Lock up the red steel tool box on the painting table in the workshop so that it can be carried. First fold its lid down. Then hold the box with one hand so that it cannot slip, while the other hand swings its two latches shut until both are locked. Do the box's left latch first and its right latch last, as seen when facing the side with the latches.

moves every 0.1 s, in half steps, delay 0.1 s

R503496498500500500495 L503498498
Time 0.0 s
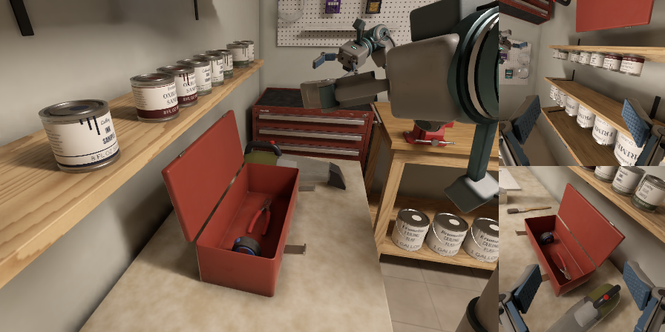C528 R553543468423537449438470572096e648581482 L523520328467526591408514462096e575568242

R501498494502500499500 L500502500
R497502490503498498491 L492508503
R491506479505496496500 L482520509
R484512469508494494495 L472534516500502503500
R479518459513492490500 L461548522
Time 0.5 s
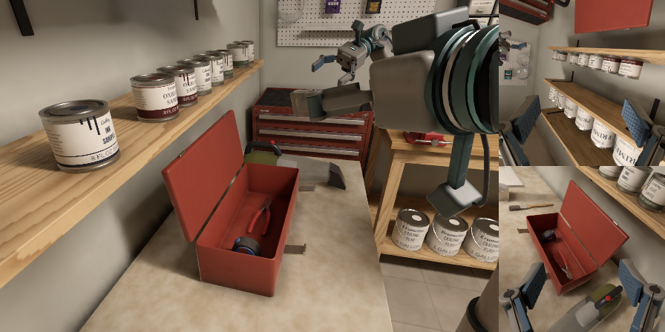C528 R551545465425540448436469570085e648580483 L520523329467526591408514462096e575569244

R473524448515490486495 L451560527500500503500
R470526440516488485500 L444568532497500502500
R468526439516488485494 L443572533497502502500
R468528439518488487500 L441572535498502504500
R468528439519488486493 L441574535498500504500
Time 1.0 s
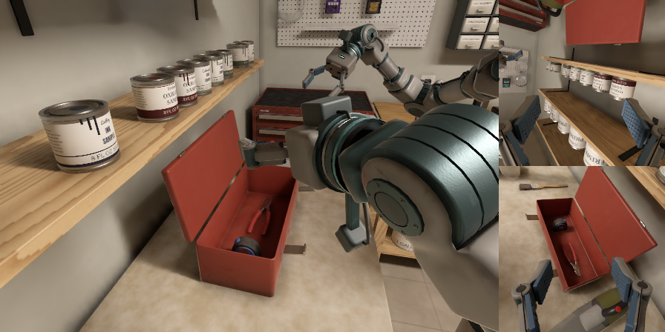C528 R543552451436557448425469559072e641571488 L505541338468527591407511465096e573576252

R468528439518488484500e426484496 L442574536498498504500
R468526439519488486493e417496483 L441574535499498506500
R469526436519488485500 L441572535500496507500
R469526436519490485493 L443572534500494507500
R469526436520490487500 L444574535500494507500
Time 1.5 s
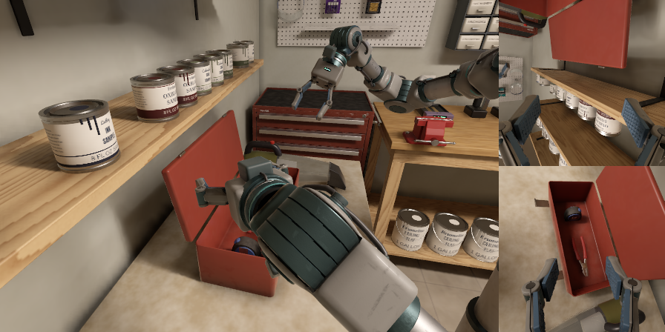C528 R533561435452574453415472544057e622566486 L489562349467526591407506464096e570583264

R469524436520490487496 L443574534502494509500
R470522437520492487500 L443572534502492509500
R471522439520492487500 L443568534502492509500
R475520447517492490500 L450560530500492507500e487506565
R479516456514494492500 L461550525500494507500
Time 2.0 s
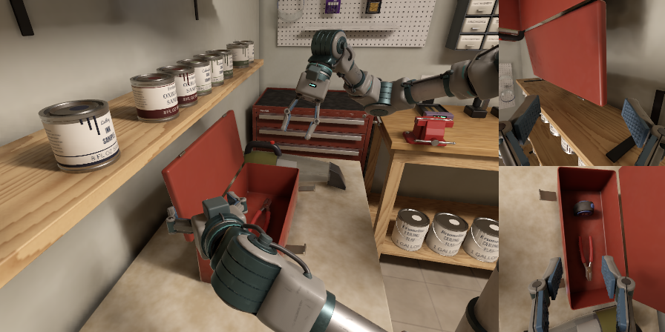C528 R524569419466587465408477532050e601565475 L473582359461522589408500460096e567587279

R486510468511496494500 L473536518
R493504478508496497500 L483522510500496503500
R498502487 L492508506500496503500
hold
R503496498500500500500
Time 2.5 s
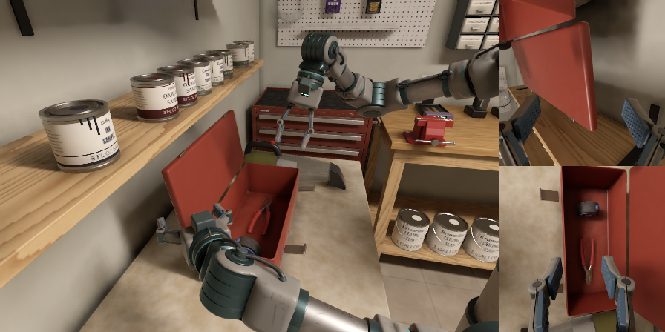C528 R521572412471591470406478527050e592564469 L467591363458520588410497457096e565587289

hold
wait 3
R504494499 L503494498
L505492496
hold
hold
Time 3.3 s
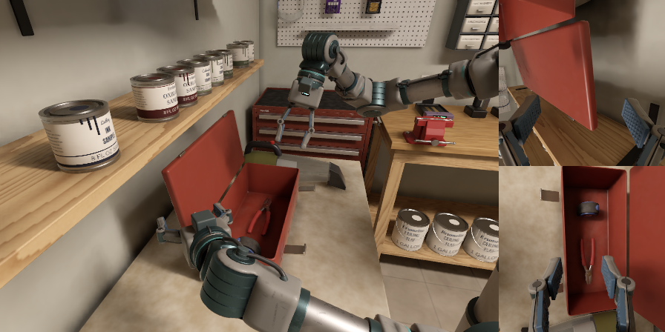C528 R521571412471591470406479527050e591563469 L467590363457520588410497457096e566587288

hold
L499498508
L496498518
L491498534
L487500545500500500484
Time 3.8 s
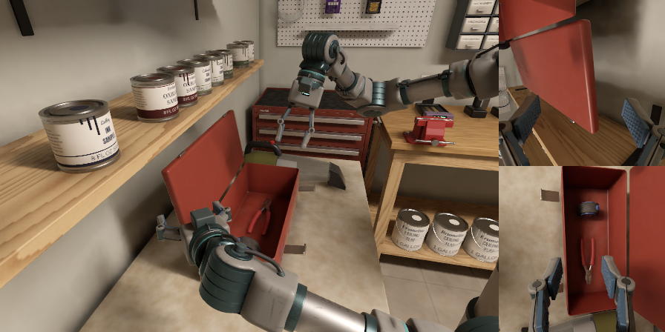C528 R521571412471591470406479527050e592563469 L466590365458520588410497457096e565587290

L484500552
L487500550500498503471
L500498533496500508500
L514496512492502516491
L526492498488506524500
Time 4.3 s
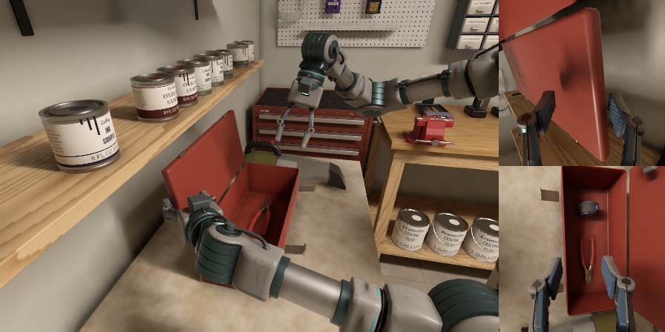C528 R521571412471591470406479527050e591563468 L462591376456520588410493457065e561583299

L535490493485508529494
L534492489484510532500
L531492491483510533495
R504498502 L527492489484508535500
L527492489484508535494
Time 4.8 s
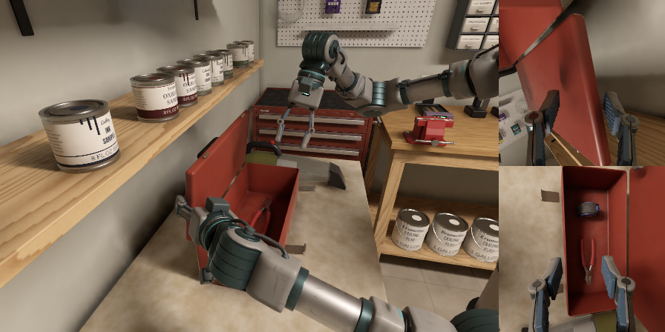C528 R521571412471591471406479527050e592563469 L469591373457520588414463466055e565588293

L529496485483508533500
L531496484483510533495
R500500500 L531498481483508533500
R496504498500500500497 L531500481484508535495e520516483
R490512497 L535504483484508535500
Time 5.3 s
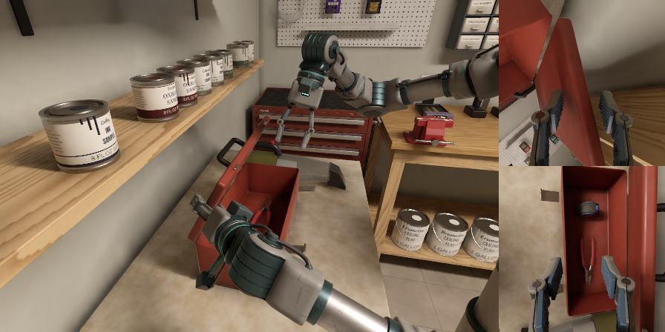C528 R521572412471591470406479527050e591564468 L476590369457520588428433480044e570591286

R485518496500500500496 L535506481484508532495
R479524496 L538512481484508532500
R478528494 L540516483485506534496
R478528494 L541522484485506534500
R478528494 L541528484484508532500
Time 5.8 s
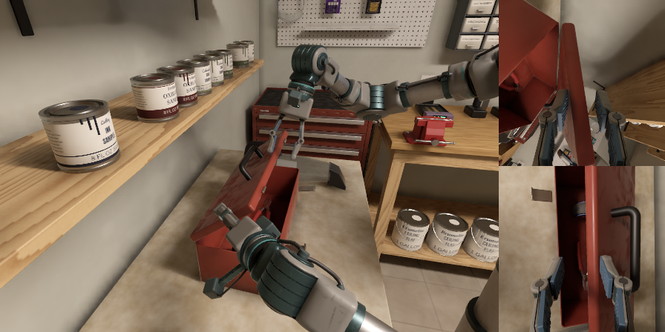C528 R515579411471591470406479527045e590565466 L486595365456520588452412496034e578596279

R481524495 L538530487486508531500
R484520495 L533530487488508527500
R489514496 L524522489492506519500
R496508498 L517512492494502512497
R499502498 L510504497498502507500
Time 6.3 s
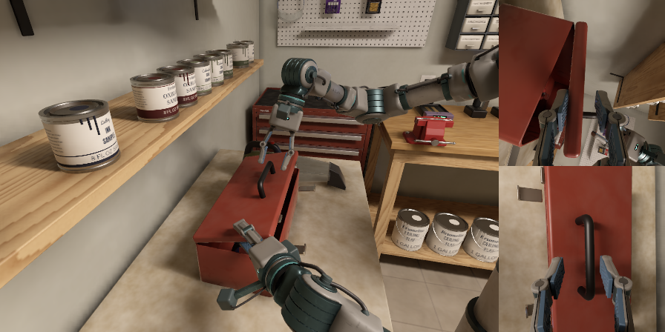C528 R510585410471591470406479527045e589567463 L493603362456520588474404509034e586600274

R502498499
hold
hold
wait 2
R499504496
R497512492
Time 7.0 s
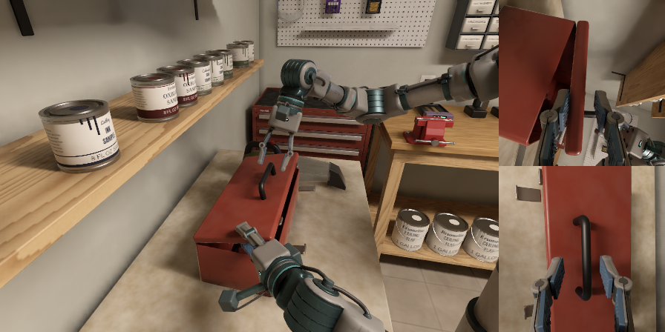C528 R509585410471591470406479527045e589567463 L494604362457520588476403510032e586601273

R492522489
R490526487e491514479
R492524489e493514480
R494514492501500502500
R499506496
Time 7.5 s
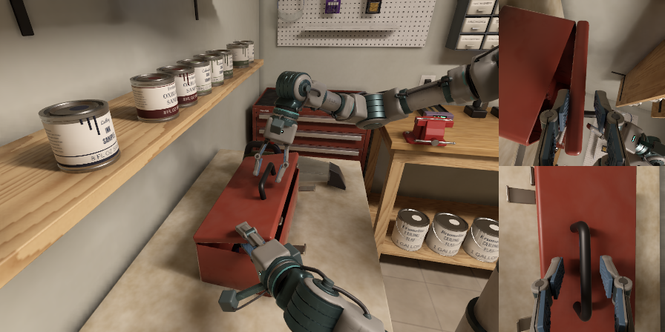C528 R506592408471591470406479527045e588570460 L494604362457520588476403510032e586601273

hold
hold
R503496500500500500460
R503496500500500500460
R503496500500500500460
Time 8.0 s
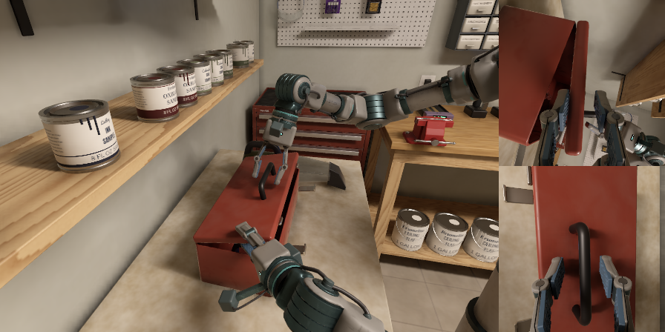C528 R506593407471591471406479527040e588570460 L494604362457520588476403510032e586601273

R504496499500500500467
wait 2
L503492498
L504492492
L507494482
R506496498 L515494466
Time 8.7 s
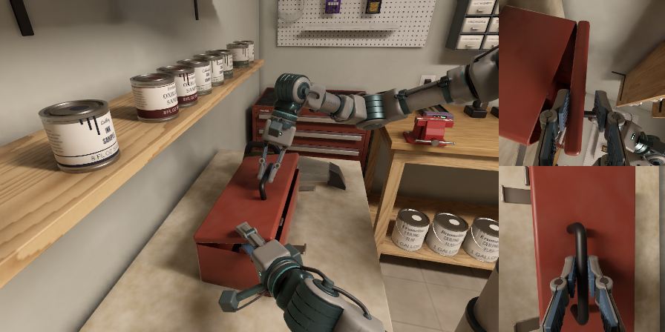C528 R506593408471591471406479528013e588570460 L494604362457520588476403510033e587601273

L522496453500498500489
R508500497 L533502447496498498500
R510502497 L547508449492500499470
R512508496 L564512459487500500500e545496451
R514510495 L579516468482498499500e551496451
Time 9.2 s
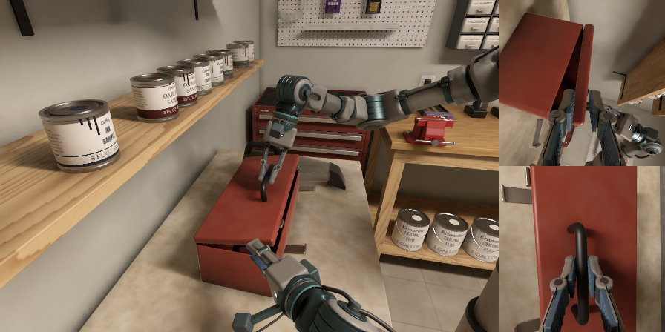C528 R506594407470591471406478527013e589571460 L501605351456523587476404513012e594600263

R514514495 L588522484479496499500e553498457
R514514495 L592530496476496498500e554504472
R512514496 L590540510476496498500e555514496
R509512498 L581548521478498497500e553522517
R508512497 L569556535480498497500e545530536
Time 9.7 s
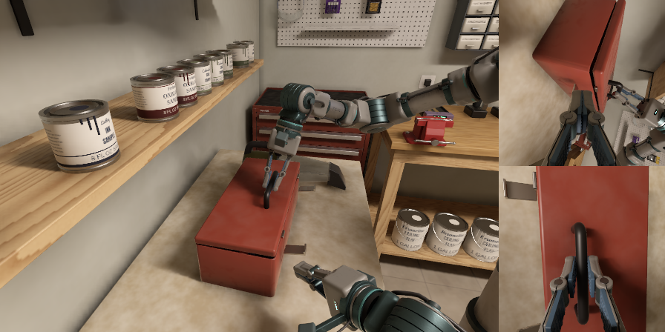C528 R509599407471591471406478527013e591574460 L523612347453540579474408531000e610601253

R508516497 L557558545484498499500
R510520497 L540554550489498498500
R510522497 L525544543492498499500
L514530532
L509518521
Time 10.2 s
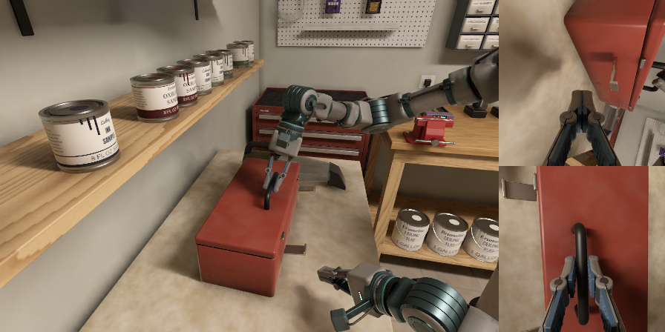C528 R509599407469590470407477528013e592574461 L536626358452550572472413542000e620608265

L506508511
hold
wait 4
L500498500
hold
hold
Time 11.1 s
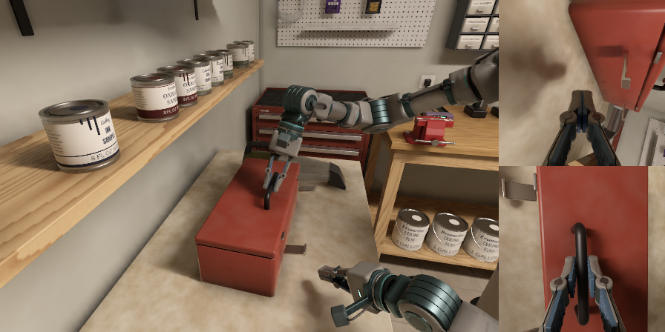C528 R509599407468590470407476528013e592575461 L537629361452551572472414542000e621610267

L500496500
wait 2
L494496505
L487496512
L474492522
L466488528
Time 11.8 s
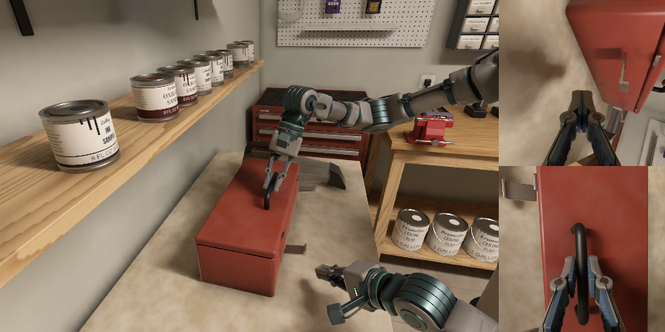C528 R509599407468590470407476528013e592575461 L535629362452550572472414542000e619610269

L468478524
L476466518503500500500
L484458509
L489454506
L488458504e478498514
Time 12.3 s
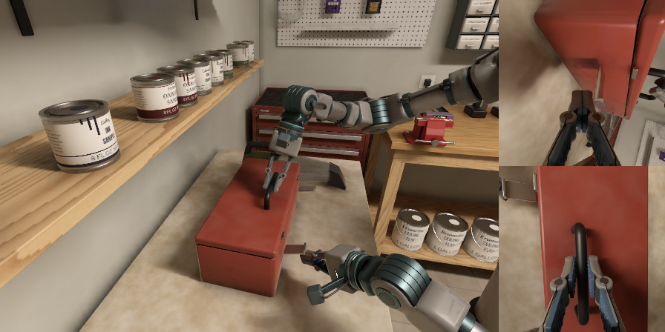C528 R509599407468590470407477528013e592575461 L528623368452550572472413541000e611611275

L484468505e476498515
L481478504e474496512
L479486506e476496511
L479490506e477496510
L481494505e480496510
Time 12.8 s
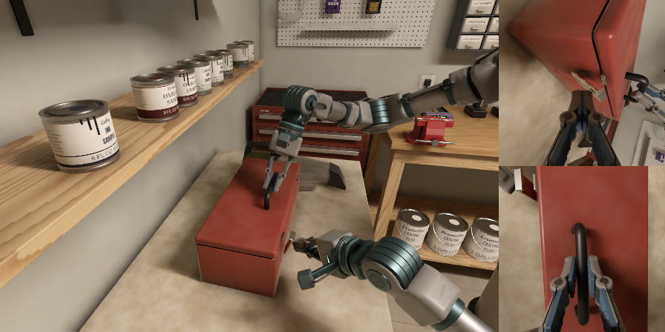C528 R509599407468590470407477528013e592575461 L523616369452550572472413541000e605610277

L487496502e486498508
L491496502e489498506
Le492498506
hold
hold
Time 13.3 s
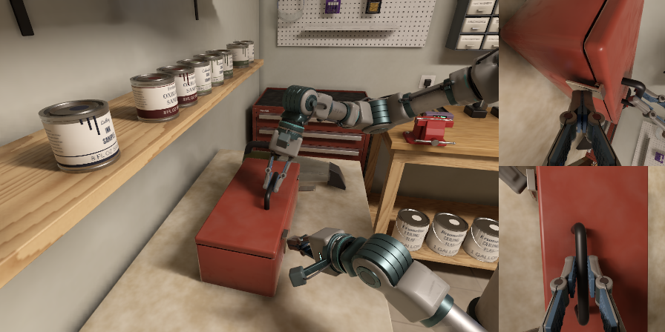C528 R509599407468590470407476528013e592575461 L521616370453550573472413541000e602609279

L506496498
L519498495
L540502503500502500500
L555506513500506500500
L560512540500512500500
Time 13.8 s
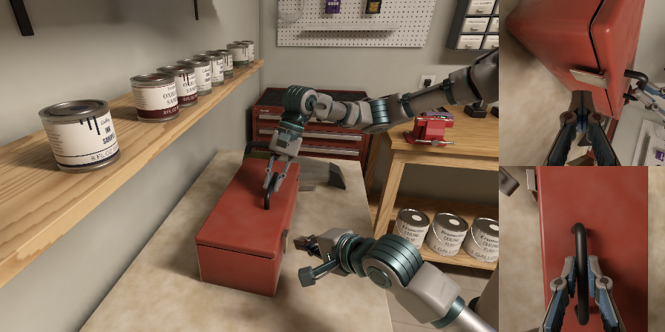C528 R509599407468590470407477528013e592575461 L526616371453550573473413542000e606610277

L555516566498516501500e510510533
L551520584500518500500e499510548
L550522593500520500500e492508549
L550522593500522500500e487504550
L549522591500522500500e487502552
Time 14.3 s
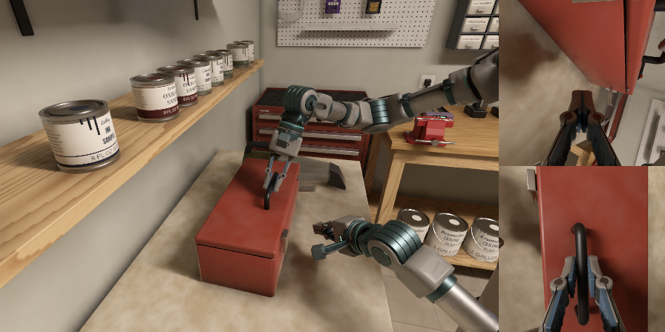C528 R509599407468590470407477528013e592575461 L540622391465550579480413546000e608612286

L549520591500520500500
L547520592500518500500
L539516591500512500500
L526514588500508500500
L502506576e486490568
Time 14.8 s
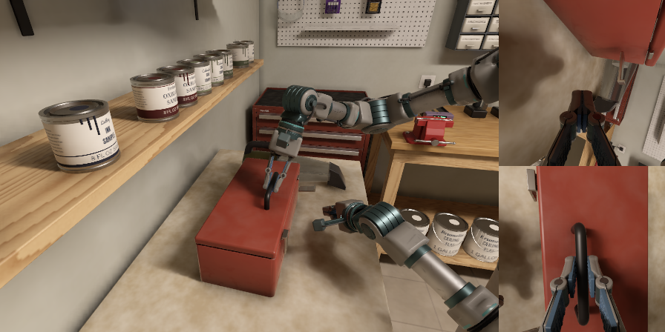C528 R509599407468590470407477528013e592575461 L552627416478550584487413548000e606613301

L480500560
L469488541
L465474524
L471462512
L481454504
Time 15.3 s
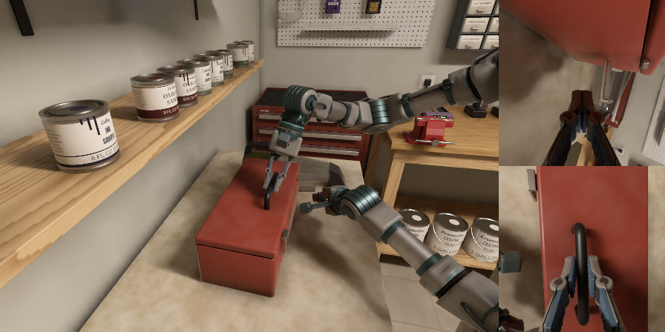C528 R509599407468590470407477528013e592575461 L546625429479550584488413548000e600609315

L484454502
L481460504
L479472506
L476482505e485488516
L478490504
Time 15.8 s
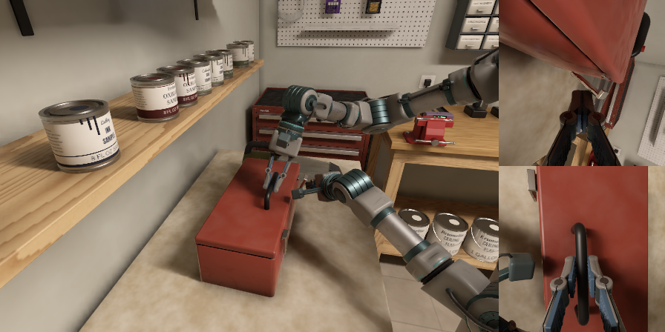C528 R509599407468590470407477528013e592575461 L540616431479550584487413548000e594606318

L478494504
L484496502
L486496501
L486496501
hold
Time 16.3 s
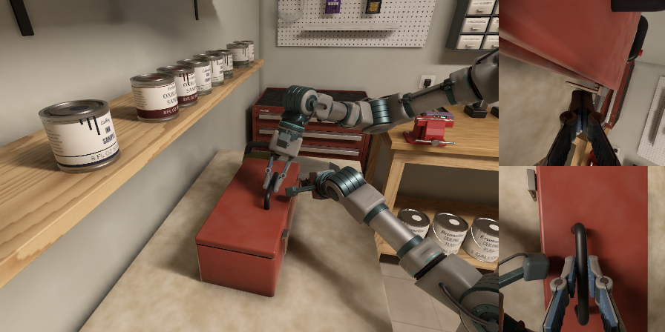C528 R509599407468590470407476528013e592575461 L538616431480550584487414549000e591604320

L486496501
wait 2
L492496499
R510520497502500493537 L500496497
R510510497 L516494491
R509498496 L531492481500498500526
R504482495 L545488466
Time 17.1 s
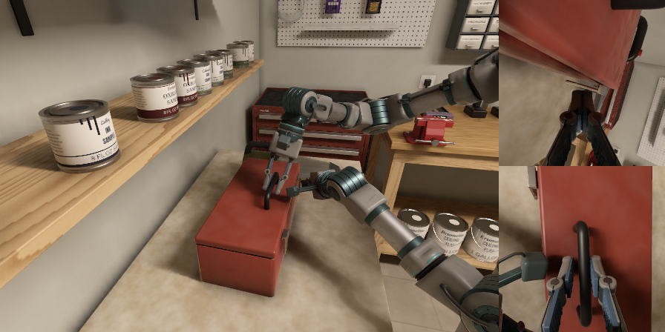C528 R510601407470591470407478528026e592575461 L539615431479550584487413548000e592605319

R506486495 L545480451501500502540
R506488498 L537472437501500502531e525520453
R507480502 L529468425500500500529e521516449
R512468509502498499500 L524464419e514510442
R519456515502498499505 L524462419e508506441
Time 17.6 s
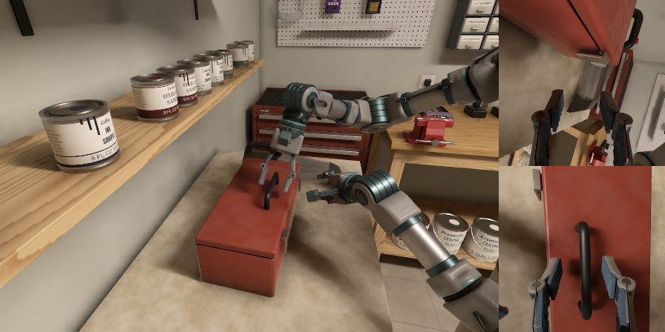C528 R511598407471591471406479528050e591574461 L548610417478550584487413548052e600610308

R533448523 L523464427e507504447
R547450532500500500510 L518470438e503502455
R562456538 L515478456e500500467
R570462542 L509486473e500500480
R569470541 L505492486
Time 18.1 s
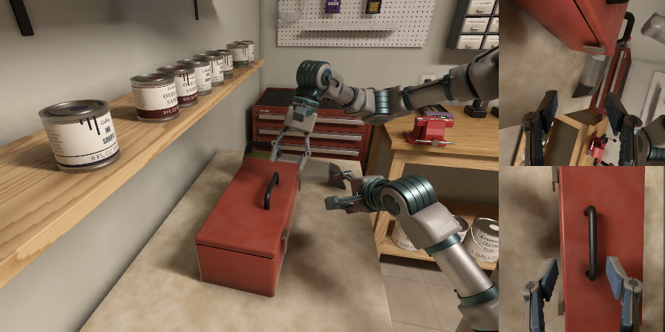C528 R521586414471591471406478527060e597570470 L553602400478550584487413548060e602611294

R562476536
R545482523
R528488514
R514494505
hold
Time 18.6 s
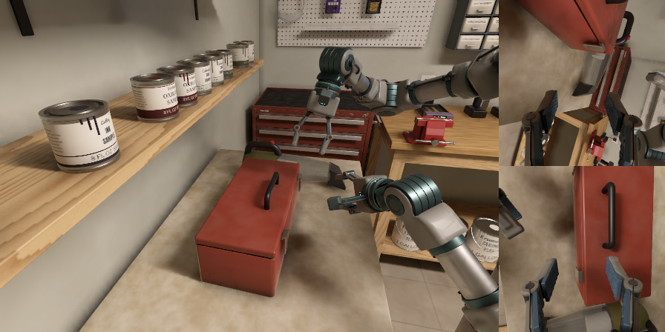C528 R535580423471591471406478527060e608567479 L553601399478550584487413548060e602611293

L502498496
hold
hold
hold
hold
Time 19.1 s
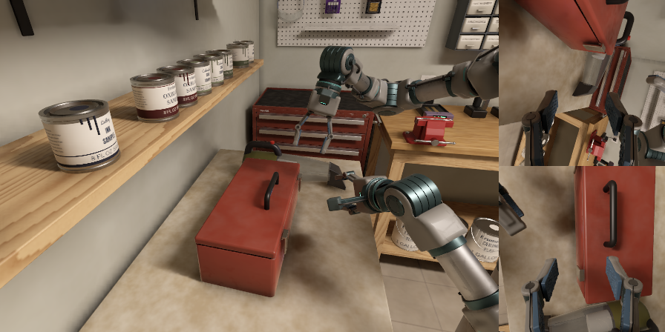C528 R535580423471591471406479526060e608567480 L553601398478550584487413548060e602611293

L503498498
hold
hold
hold
hold
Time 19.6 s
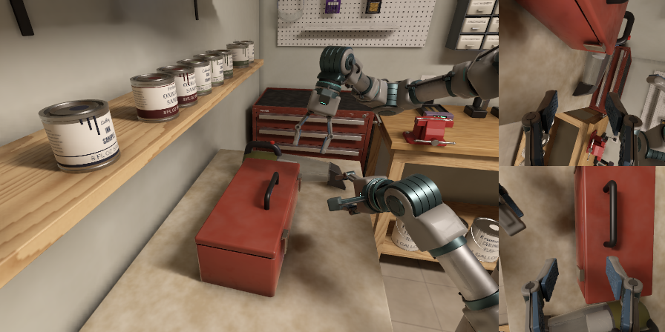C528 R535580423471591471406479526060e608567480 L554601398478550584487413548060e603611293

done
